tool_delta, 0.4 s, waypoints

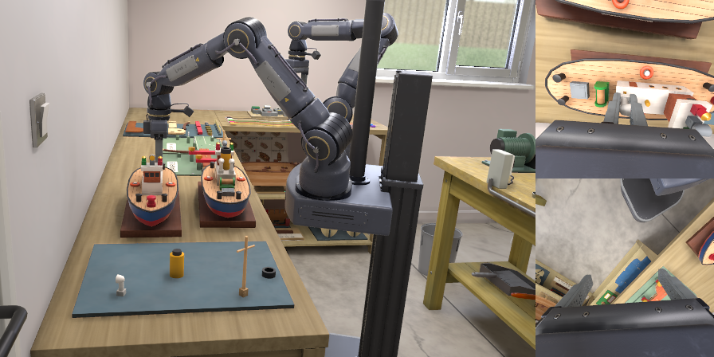R 116 239 2001, 0 100 -1, -57 -1 -82, 110. L -303 405 1523, 0 100 0, 18 0 -98, 14. Base. Camera 563, 2 28 96, 100 -6 0

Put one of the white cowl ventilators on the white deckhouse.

R500500500501501499500 L500500514502500500486 B500500500
